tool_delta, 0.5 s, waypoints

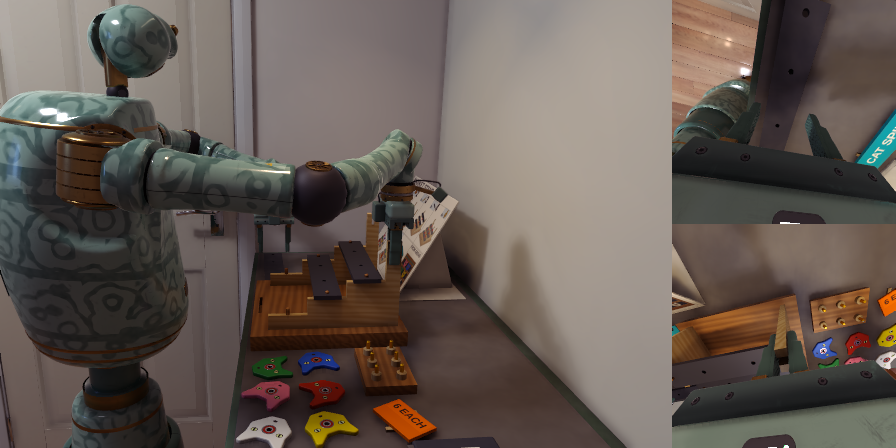R 122 316 994, 0 100 0, 11 0 -99, 12. L -168 427 1416, -1 100 1, 99 0 15, 63. Base. Camera 504, 0 24 97, 100 -2 0

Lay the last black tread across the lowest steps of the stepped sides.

R500500503500500500488 L499500525500500500500 B500500500
